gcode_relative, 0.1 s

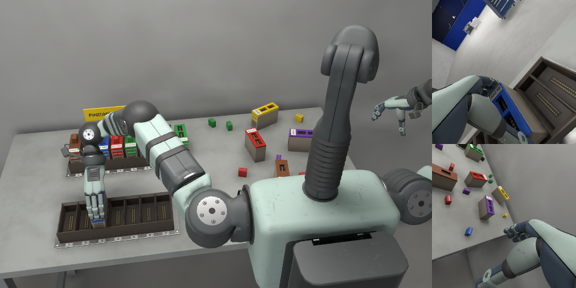R 452 -381 1072, 0 0 -100, 87 49 0, 81, tips 13 -10 103, 18 89 104, 3 90 105, -11 90 102. L 384 505 943, -1 0 -100, 100 -1 -1, 81, tips 13 16 101, 18 -94 101, 4 -92 104, -10 -92 102. Base. Camera -503 284 1873, 76 -11 -64, -15 -99 0

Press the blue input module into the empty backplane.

T1 G91 G1 X-0.1 Y-0.3 Z-0.1
T2 G91 G1 X-0.5 Y-0.9 Z-4.5
